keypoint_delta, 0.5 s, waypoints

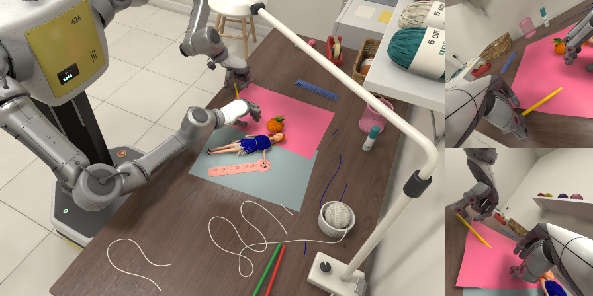R 92 806 831, 50 81 31, 70 -58 41, 23, tips 15 31 134, 25 71 135, 7 70 135, -11 71 132. L 58 810 1000, -1 100 0, -99 -1 -14, 10, tips 17 -32 122, 18 -69 123, 7 -47 79, -11 -44 71. Camera 833, 0 76 65, 100 0 0

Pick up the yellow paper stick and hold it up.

R500503501493507493508495502t498488501i500499500m500501501r500501500 L497513532505499501496499499t500498500i500500500m500501501r500500500
